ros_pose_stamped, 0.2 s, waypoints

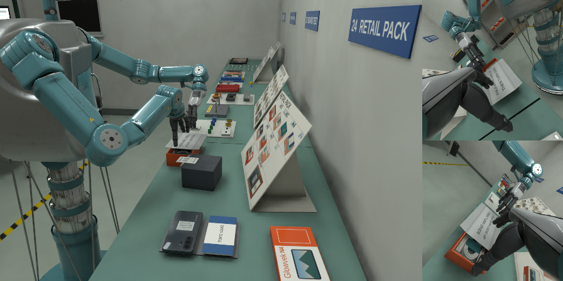R 438 1 109, 6 9 -99, 34 93 11, 96, tips 15 -12 123, 21 105 124, 4 106 125. L 503 197 100, -3 -4 -100, 23 97 -5, 92, tips 16 8 124, 21 -99 126, 4 -100 125. Base. Camera 410 -1138 537, 12 92 -37, 99 -13 -1
right_pose: {position: {x: 0.4380, y: 0.0010, z: 0.1094}, orientation: {x: 0.176, y: 0.983, z: 0.051, w: 0.024}}
right_gripper: {position: 0.0960}
right_thumb: {thumb_x: 0.0153, thumb_y: -0.0123, thumb_z: 0.1229}
right_index: {index_x: 0.0209, index_y: 0.1050, index_z: 0.1245}
right_middle: {middle_x: 0.0045, middle_y: 0.1059, middle_z: 0.1251}
left_pose: {position: {x: 0.5030, y: 0.1972, z: 0.1004}, orientation: {x: -0.115, y: -0.993, z: 0.022, w: 0.014}}
left_gripper: {position: 0.0922}
left_thumb: {thumb_x: 0.0156, thumb_y: 0.0080, thumb_z: 0.1239}
left_index: {index_x: 0.0208, index_y: -0.0988, index_z: 0.1257}
left_middle: {middle_x: 0.0040, middle_y: -0.0996, middle_z: 0.1254}
base: {forward: 0.0000, left: 0.0000, turn_left: 0.000}

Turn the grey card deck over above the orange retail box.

right_pose: {position: {x: 0.4390, y: 0.0045, z: 0.1289}, orientation: {x: 0.241, y: 0.962, z: 0.106, w: 0.072}}
right_thumb: {thumb_x: 0.0153, thumb_y: -0.0124, thumb_z: 0.1233}
right_index: {index_x: 0.0209, index_y: 0.1058, index_z: 0.1244}
right_middle: {middle_x: 0.0045, middle_y: 0.1061, middle_z: 0.1251}
left_pose: {position: {x: 0.5022, y: 0.1971, z: 0.0986}, orientation: {x: -0.001, y: -0.999, z: -0.015, w: 0.037}}
left_gripper: {position: 0.0693}
left_thumb: {thumb_x: 0.0151, thumb_y: -0.0063, thumb_z: 0.1244}
left_index: {index_x: 0.0208, index_y: -0.0877, index_z: 0.1256}
left_middle: {middle_x: 0.0040, middle_y: -0.0877, middle_z: 0.1254}
